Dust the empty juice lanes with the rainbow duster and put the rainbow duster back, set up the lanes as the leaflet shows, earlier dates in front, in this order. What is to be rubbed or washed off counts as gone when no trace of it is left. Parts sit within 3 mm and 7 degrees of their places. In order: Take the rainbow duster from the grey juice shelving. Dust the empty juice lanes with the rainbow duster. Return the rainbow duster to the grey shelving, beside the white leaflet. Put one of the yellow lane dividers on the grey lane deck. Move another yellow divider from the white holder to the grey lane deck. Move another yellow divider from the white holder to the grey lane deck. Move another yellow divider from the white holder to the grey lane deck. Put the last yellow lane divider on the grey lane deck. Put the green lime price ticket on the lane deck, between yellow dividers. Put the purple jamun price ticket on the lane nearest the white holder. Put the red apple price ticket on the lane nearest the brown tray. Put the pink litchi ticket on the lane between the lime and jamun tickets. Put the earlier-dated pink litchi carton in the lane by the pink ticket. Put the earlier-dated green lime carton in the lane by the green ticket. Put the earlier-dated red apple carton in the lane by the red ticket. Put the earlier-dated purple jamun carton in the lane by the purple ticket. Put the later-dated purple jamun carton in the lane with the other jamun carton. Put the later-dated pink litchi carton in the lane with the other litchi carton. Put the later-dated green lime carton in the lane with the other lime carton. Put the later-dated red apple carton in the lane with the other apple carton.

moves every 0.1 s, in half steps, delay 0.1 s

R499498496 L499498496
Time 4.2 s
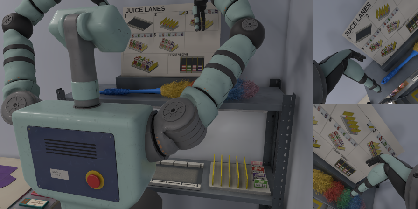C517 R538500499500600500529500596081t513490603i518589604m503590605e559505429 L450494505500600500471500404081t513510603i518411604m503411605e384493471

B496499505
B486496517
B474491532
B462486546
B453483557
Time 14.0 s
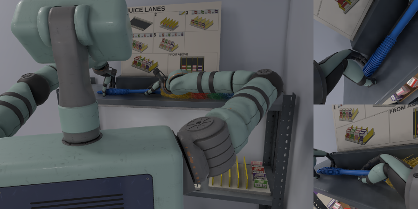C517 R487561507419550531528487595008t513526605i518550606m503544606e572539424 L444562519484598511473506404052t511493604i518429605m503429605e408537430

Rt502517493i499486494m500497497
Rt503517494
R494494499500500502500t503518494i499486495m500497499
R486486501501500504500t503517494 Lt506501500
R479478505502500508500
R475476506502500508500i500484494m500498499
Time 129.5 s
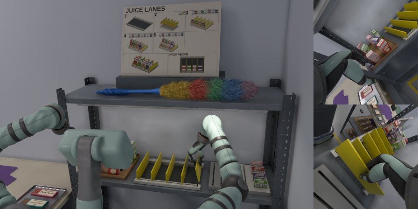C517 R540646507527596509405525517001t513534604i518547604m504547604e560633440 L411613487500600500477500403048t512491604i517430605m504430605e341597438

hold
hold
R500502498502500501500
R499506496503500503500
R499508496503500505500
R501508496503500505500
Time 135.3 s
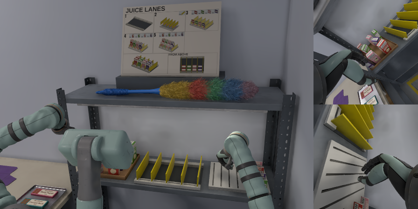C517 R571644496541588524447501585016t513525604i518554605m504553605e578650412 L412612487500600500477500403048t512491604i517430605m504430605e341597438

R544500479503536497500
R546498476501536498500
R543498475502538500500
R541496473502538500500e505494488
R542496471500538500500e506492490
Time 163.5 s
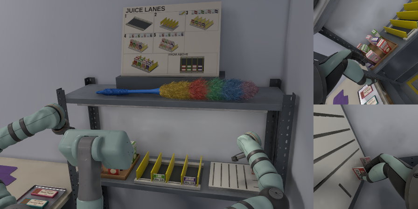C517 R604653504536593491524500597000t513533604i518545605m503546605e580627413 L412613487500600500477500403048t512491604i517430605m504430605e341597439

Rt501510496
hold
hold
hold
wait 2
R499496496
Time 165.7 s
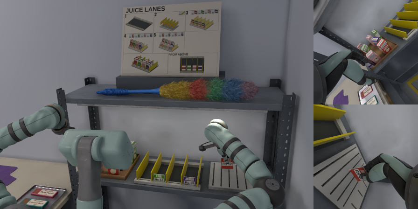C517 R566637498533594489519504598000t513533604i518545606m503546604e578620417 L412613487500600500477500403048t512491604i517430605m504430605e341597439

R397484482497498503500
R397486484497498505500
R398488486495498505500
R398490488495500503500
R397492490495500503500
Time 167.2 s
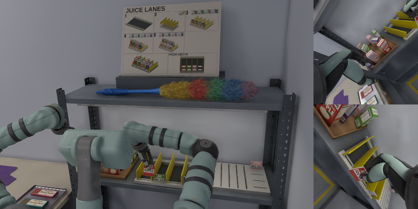C517 R483640492525593474522520595000t513533604i519545605m504546606e535602449 L411613487500600500477500403048t512491604i517430605m504430605e341597439

R487526524
R504522526
R508512515
hold
hold
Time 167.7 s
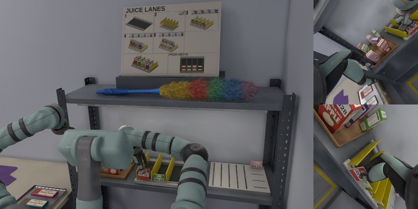C517 R478647498525593473523521595000t513533604i519545605m504546605e529608453 L411613487500600500477500403048t512491604i517430605m504430605e341597439

hold
hold
hold
R504498499
hold
hold
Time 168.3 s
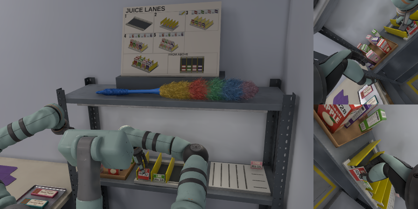C517 R479647498525593473523521595000t513533604i519545605m504546605e529608453 L411613487500600500477500403048t512491604i517430605m504430605e341597439

hold
R501496496508502500500
R501496496516504498500
R501496496518504498500
R501496496518504498500
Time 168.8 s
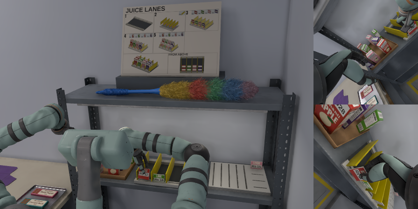C517 R479647498526595480525513596000t513533604i519545605m504546605e530607453 L411613487500600500477500403048t512491604i517430605m504430605e341597439

R504500501
R505506505502502501500
R506508507
R506506507500500502500
R503504505502500501500
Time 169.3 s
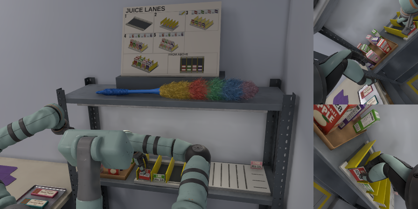C517 R480649500525596485527508596000t513533604i519545605m504546605e531608453 L411613487500600500477500403048t512491604i517430605m504430605e341597439

R502502501
R502502501
R502504501
R501502496507500496500
R502500491515500492500
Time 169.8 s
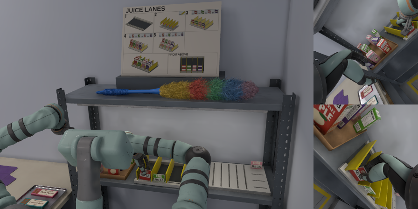C517 R480650501525596487527506596000t513533605i519544605m504546605e531610453 L411613487500600500477500403048t512491604i517430605m504430605e341597439

R503500489517500492500
R501500487515498492500
R500504490512498491500
R497508495508500490500e489508505
R497508495508500490500e485508506
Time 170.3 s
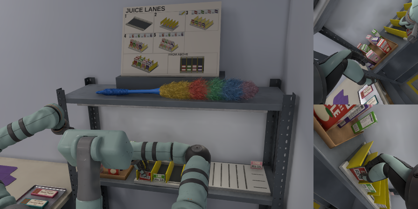C517 R480652499533594500526491596000t513533605i519544605m504546605e531609453 L411613487500600500477500403048t512491604i517430605m504430605e341597439

R497508495506500492500e487506505
R499504494503500495500t503510496m500495497e491508504
hold
hold
hold
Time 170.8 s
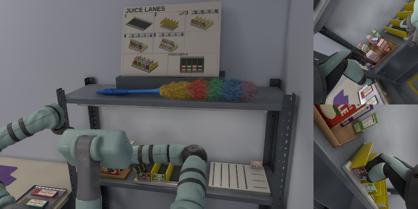C517 R479653499538592503525486596000t514533604i519544605m503545605e528609454 L411613487500600500477500403048t512491604i517430605m504430605e341597438

Rt501508498i499495498m500497499
Rt500503499i499498499m500499499
Rt500499500i500501500m500501500
Ri500502500m500502500
Rt501498500i501502500m500502500
Rt500498500i500503500m500503500
Rt500494500i500507500m500506500
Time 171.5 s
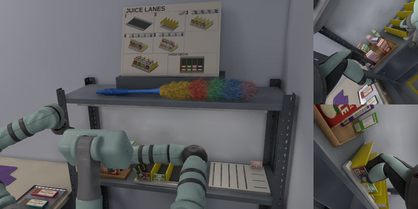C517 R479653499538592503525486596004t514530604i519546605m503547605e528609454 L411613487500600500477500403048t512491604i517430605m504430605e341597439

Ri500507500
Ri500506500
Rt499498500i499503500m500502501
R501494498
R501476498
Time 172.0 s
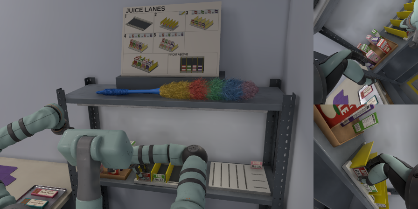C517 R479653499538592503525486596016t513525604i518554605m503553605e528609454 L411613487500600500477500403048t512491604i517430605m504430605e341597438

R504458499
R513458503
R527466508
R543474514498500500500
R554478520496500501500
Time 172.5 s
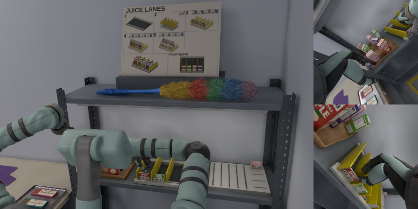C517 R483644501538592503525486596016t513525604i518554605m503554606e530605452 L411613486500600500477500403048t512491604i517430605m504430605e341597438

R567482523496500501500e549526490
R578486524496500501500e551534490
R591490525496500501500
R599492525494500501500
R600494523494500501500
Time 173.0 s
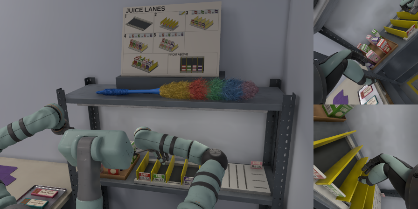C517 R504641508537593499525492596016t513525604i518554605m503554606e544611448 L411613487500600500477500403048t512491604i517430605m504430605e341597439

R602496520496502501500
R604498520496502499500
R603498518496500499500
R602498514496500501500
R604498512496500501500
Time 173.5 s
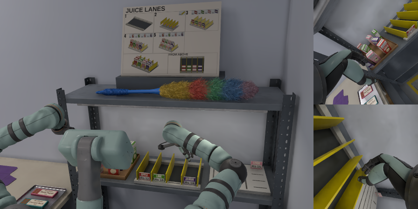C517 R533641514536593493526497597016t513525604i518554605m503554606e558617440 L411613487500600500477500403048t512491604i517430605m504430605e341597439

R603498510496500499500
R603500510
R605502507498500500500
R604502503
R603502501
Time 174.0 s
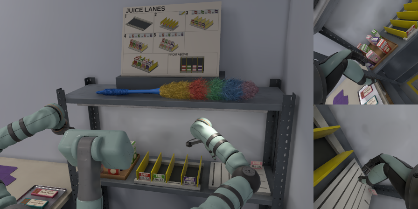C517 R562642517535593490526501597016t513525604i518554605m503554606e567620433 L412613487500600500477500403048t512491604i517430605m504430605e341597439

R603502499500498498500
R602504496
R601504494
R601506492
R596506489502498500500
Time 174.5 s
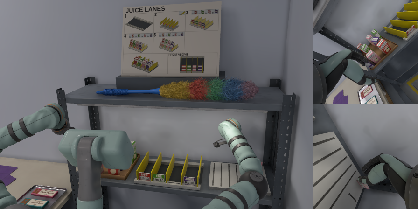C517 R592644517535593489525502597016t513525604i518554605m503554606e571622428 L412613487500600500477500403048t512491604i517430605m504430605e341597439

R578504489503498497500
R557502490
R529500493
R505498497
hold
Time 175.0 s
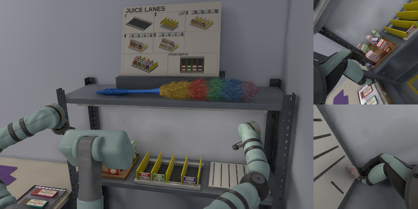C517 R608646515536593491524500597016t513525604i518554605m503554606e572623427 L412613487500600500477500403048t512491604i517430605m504430605e341597439

hold
hold
hold
R495494497
R493494498
R495496497
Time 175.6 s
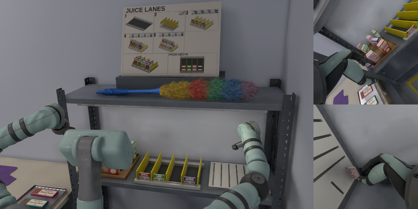C517 R608645515536593491524500597016t513525604i518554605m503554606e572623427 L412613487500600500477500403048t512491604i517430605m504430605e341597439

hold
hold
R499510496
R499526496
R498530499
R498526499
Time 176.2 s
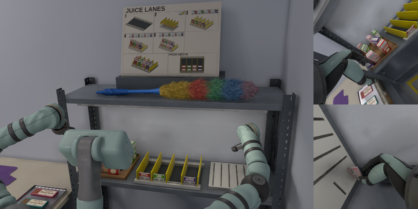C517 R608649515536593491524500597016t513525604i518554605m503554606e572624426 L412613487500600500477500403048t512491604i517430605m504430605e341597439

R497516497
hold
hold
Rt500503500i500497500m500496500
R500496498t500506500i500495500m500494500
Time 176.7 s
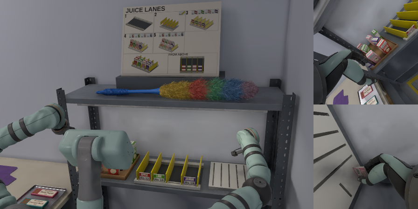C517 R607653515536593491524500597016t513525604i518554605m503554606e573626426 L412613487500600500477500403048t512491604i517430605m504430605e341597439

hold
Rt500505500i500495500m500494500
Rt500505500i500495500m500494500
Rt500505500i500495500m500494500
Rt500502500i500494500m500498499
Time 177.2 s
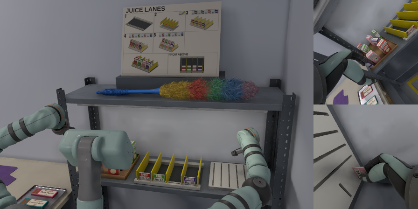C517 R608653516536593491524500597002t513531605i518547606m503546606e573626426 L412613487500600500477500403048t512491604i517430605m504430605e341597439

Rt500504498i500498499m501497498
Rt501508497i500496498m501496498
Rt501512495i499494496m501495497
hold
R497492497t501512496m500496498
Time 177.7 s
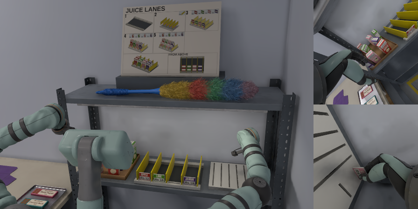C517 R608653516536593491524500597000t513532604i517544606m504544606e573626426 L412613487500600500477500403048t512491604i517430605m504430605e341597439

R497478497i500495497
R495464495
R479462491
R463466484498500500500
R441470479497498503500
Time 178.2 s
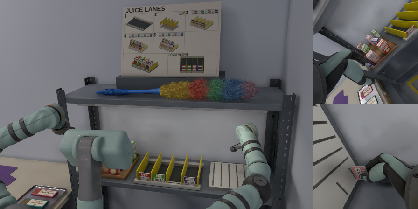C517 R605647514536593491524500597000t513533604i518546605m503545606e573624425 L412613487500600500477500403048t512491604i517430605m504430605e341597439

R424470475495500503500e505482486
R412472470495500503500
R403474466495500505500
R400480463495500505500
R400482463495498503500
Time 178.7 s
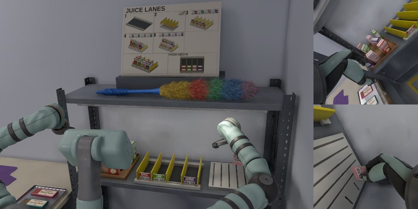C517 R582640507534593488523504597000t513534604i518546605m503545606e576619420 L412613486500600500477500403048t512491604i517430605m504430605e341597438

R402482460495498505500
R401484458495500505500
R403486458495500505500
R403484458495498505500
R404484460
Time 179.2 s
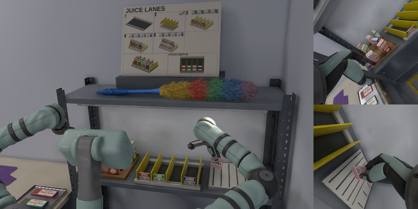C517 R555637496532594485522508597000t513534604i518546605m503545606e575615419 L412613487500600500477500403048t512491604i517430605m504430605e341597439

R404484462495500505500
R405488466493500506500
R406492470491500506500
R409500475492500508500
R417508479493502506500
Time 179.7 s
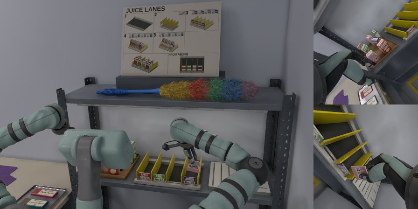C517 R529634487528594481521514597000t513534604i518546605m503545606e569607425 L412613487500600500477500403048t512491604i517430605m504430605e341597439

R424520486493502504500
R433528494493502504500
R450532504495504503500
R466532512497502503500
R486528520
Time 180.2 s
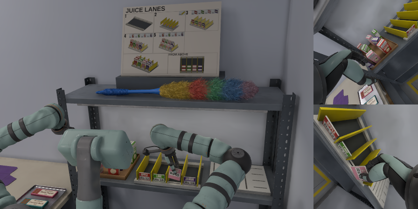C517 R511642486525593474523520595000t513534604i518546605m503545606e560604435 L411613487500600500477500403048t512491604i517430605m504430605e341597439

R502522524500500500500t500509497m500495498
R506512515
hold
hold
R500496498
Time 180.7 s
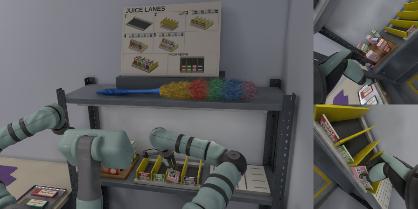C517 R511647490525593474523521595000t513533604i518546605m503545606e557608439 L411613487500600500477500403048t512491604i517430605m504430605e341597438

R500498500
R502502501502494500500
R503506503501488498500
R503508505501484498500
R503508505504486499500e505532505
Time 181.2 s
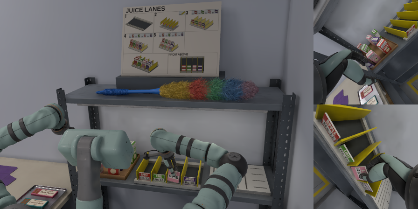C517 R511648491527593476517520597000t513533604i518546605m503544606e558610439 L411613487500600500477500403048t512491604i517430605m504430605e341597439

R503506503502492500500
R503504503
R500502502
R500502500502500500500
R501502496507500496500
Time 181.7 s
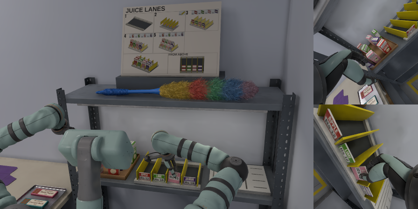C517 R512650493529593479512519598000t513533604i518546605m503544606e559614439 L411613487500600500477500403048t512491604i517430605m504430605e341597439

R502502491515500492500
R501500489516498490500
R500500490514498490500
R498504490512500491500
R496508493510500491500
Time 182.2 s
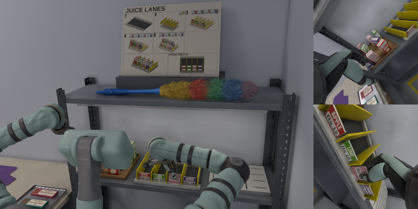C517 R512651492536593491512505599000t513533604i518546605m503545606e560615438 L411613487500600500477500403048t512491604i517430605m504430605e341597439

R495508495506500490500
R495506495506500490500
R495502495
R499498496
R501498498m501495497
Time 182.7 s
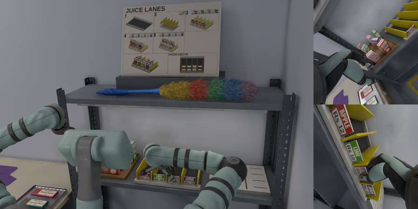C517 R511653491543590496512499599000t513533604i518546605m503544606e558614440 L411613487500600500477500403048t512491604i517430605m504430605e341597439

hold
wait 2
R501498498
R503498497
hold
hold
